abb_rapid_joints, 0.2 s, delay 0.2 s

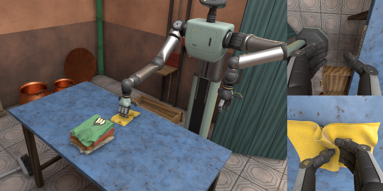R joints 44 -1 -2 44 -5 -87 -4, 700 -209 818, 2 -1 -100, 98 19 2, 3, tips 0 -9 142, 23 8 144, 0 12 146, -23 8 145. L joints 113 66 -128 130 -72 -3 -31, 379 329 963, -1 1 -100, 100 -2 -1, 36, tips 0 28 145, 23 -26 146, 0 -26 147, -23 -26 146. Torso joints 805. Base. Camera 1685 686 1716, -70 -53 -48, -63 77 6
T_ROB_R: MoveAbsJ [44.4,-1.0,-2.2,43.9,-4.5,-87.1,-4.0], vmax, fine, tool0;
T_ROB_R: g_MoveTo 3.0;
T_ROB_R: Set_thumb [0.0,-8.8,141.6];
T_ROB_R: Set_index [23.0,8.4,144.4];
T_ROB_R: Set_middle [0.0,11.9,145.9];
T_ROB_R: Set_ring [-23.0,8.2,144.5];
T_ROB_L: MoveAbsJ [113.2,66.4,-128.1,129.7,-72.0,-3.3,-31.2], vmax, fine, tool0;
T_ROB_L: g_MoveTo 36.3;
T_ROB_L: Set_thumb [0.0,28.0,145.2];
T_ROB_L: Set_index [23.0,-25.9,146.5];
T_ROB_L: Set_middle [0.0,-26.0,146.7];
T_ROB_L: Set_ring [-23.0,-25.7,146.4];
Set_torso [805.4];
Set_base [0.0,0.0,0.0];

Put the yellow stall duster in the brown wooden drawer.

T_ROB_R: MoveAbsJ [43.9,-1.0,-2.2,45.1,-4.6,-87.9,-4.0], vmax, fine, tool0;
T_ROB_R: g_MoveTo 0.0;
T_ROB_R: Set_thumb [0.0,-1.6,138.4];
T_ROB_R: Set_index [23.0,6.0,143.6];
T_ROB_R: Set_middle [0.0,5.5,144.2];
T_ROB_R: Set_ring [-23.0,5.7,143.7];
T_ROB_L: g_MoveTo 36.1;
T_ROB_L: Set_thumb [0.0,28.3,145.4];
T_ROB_L: Set_index [23.0,-26.1,146.8];
T_ROB_L: Set_middle [0.0,-26.1,146.6];
T_ROB_L: Set_ring [-23.0,-25.8,146.4];
Set_base [-0.1,0.0,0.0];
